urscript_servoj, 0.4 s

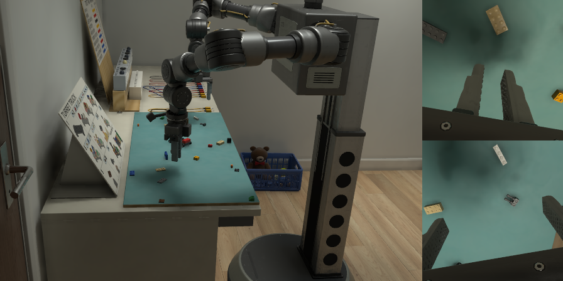R joints 102 38 -116 124 -70 -3 72, 430 -255 129, 0 0 -100, -98 -22 0, 110. L joints 93 27 -116 95 -65 1 -44, 532 228 69, 0 0 -100, -36 -93 0, 21. Torso joints 761. Base. Camera 610 1610 668, -13 -92 -36, -99 12 4
servoj([1.7721, 0.6545, -2.0165, 2.1663, -1.2167, -0.0451, 1.2514]) # right
rq_move(1) # right
servoj([1.6234, 0.4774, -2.0243, 1.6506, -1.1367, 0.0176, -0.7730]) # left
rq_move(205) # left
set_torso([0.761])
set_base([0.000, 0.000, 0.0000])

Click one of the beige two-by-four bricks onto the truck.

servoj([1.6799, 0.5286, -2.0104, 1.8243, -1.1754, -0.0050, 1.0579]) # right
rq_move(141) # right
set_base([0.000, 0.000, -0.0001])
